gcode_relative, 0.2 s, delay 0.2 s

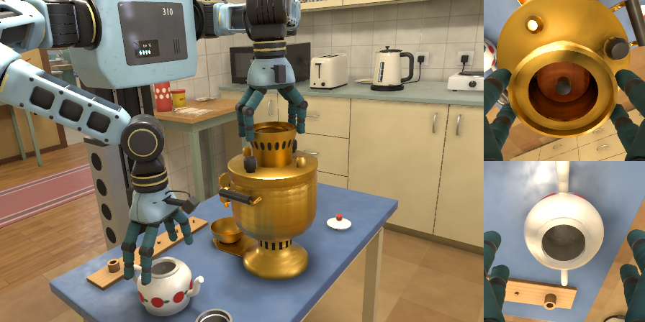R 409 -282 105, -1 0 -100, 25 -97 0, 112, tips 18 -64 131, 19 64 131, -19 64 131, -19 -64 131. L 501 -52 299, 0 0 -100, 50 87 0, 90, tips 19 52 131, 19 -54 131, -19 -54 131, -19 52 132. Base. Camera 910 -620 476, -62 72 -33, 77 64 -6

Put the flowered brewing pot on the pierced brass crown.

T2 G91 G1 X0.5 Y-0.8 Z1.3 A0.0 B0.0 C0.0 S102.3
T2 M100 (index) 0.0 2.3 0.1
T2 M100 (middle) 0.0 2.3 0.1
T2 M100 (ring) 0.0 -1.2 -0.8
